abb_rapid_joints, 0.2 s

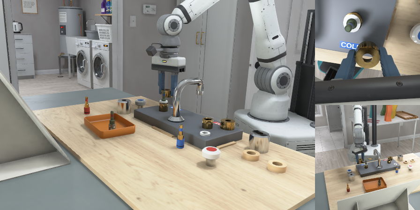R joints -8 14 112 0 54 -33, 509 67 897, -1 0 -100, 65 -76 -1, 39. Torso joints 359. Camera 765 1055 1117, -21 -94 -26, -98 21 3
MoveAbsJ [-8.4,14.1,112.0,0.3,54.2,-32.5], vmax, fine, tool0;
g_MoveTo 38.7;
Set_torso [359.2];

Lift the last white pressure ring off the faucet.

MoveAbsJ [-7.9,15.9,114.5,0.3,49.9,-24.1], vmax, fine, tool0;
g_MoveTo 0.5;
